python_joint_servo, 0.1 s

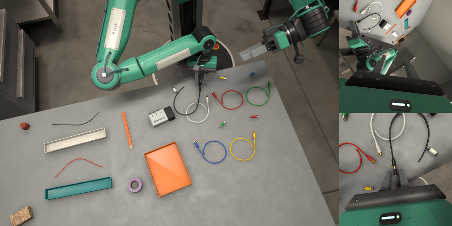R joints 62 37 -88 131 -132 103 119, 421 -132 15, 27 -14 -95, -47 -88 0, 22. L joints 47 20 -33 110 -88 74 -81, 524 -34 276, -7 -93 -36, 60 -33 73, 54. Torso joints 615. Camera 915 -366 974, -39 6 -92, 34 94 -9
right.servo_j([1.091, 0.639, -1.539, 2.291, -2.302, 1.789, 2.078])
right.gripper.move(0.022)
left.servo_j([0.824, 0.350, -0.571, 1.927, -1.528, 1.290, -1.406])
left.gripper.move(0.054)
torso.move(0.615)

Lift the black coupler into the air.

right.servo_j([1.092, 0.640, -1.537, 2.289, -2.300, 1.788, 2.076])
right.gripper.move(0.014)
left.servo_j([0.823, 0.350, -0.570, 1.927, -1.528, 1.289, -1.408])
